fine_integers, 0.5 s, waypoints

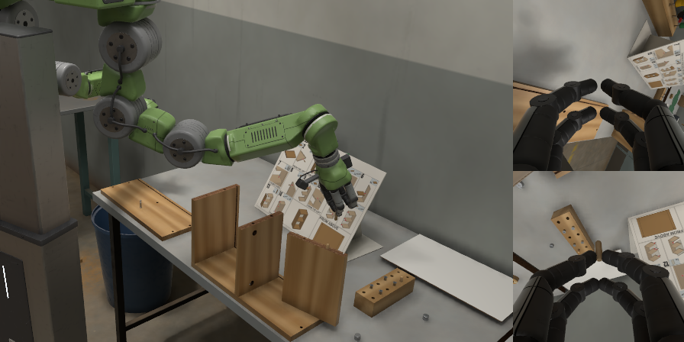R 309 -659 270, 36 -22 -90, 65 76 7, 4, tips 18 -9 147, 18 11 147, -18 7 146, -18 -6 146. L 582 92 201, 12 -66 -74, 13 -73 67, 3, tips 19 10 147, 18 -10 147, -18 -9 146, -18 10 147. Base. Camera -897 -1023 909, 81 41 -41, 47 -88 5
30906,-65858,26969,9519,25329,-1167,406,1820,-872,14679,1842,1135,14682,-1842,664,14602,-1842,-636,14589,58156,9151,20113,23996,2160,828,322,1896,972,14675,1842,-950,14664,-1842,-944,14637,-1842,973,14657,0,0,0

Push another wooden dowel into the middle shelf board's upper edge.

30749,-65612,27174,9508,25307,-1193,0,1819,-469,14525,1842,564,14490,-1842,325,14480,-1842,-310,14448,58026,9383,20204,23994,2152,848,330,1892,968,14678,1842,-889,14682,-1842,-893,14651,-1842,922,14624,-5511,8954,-1
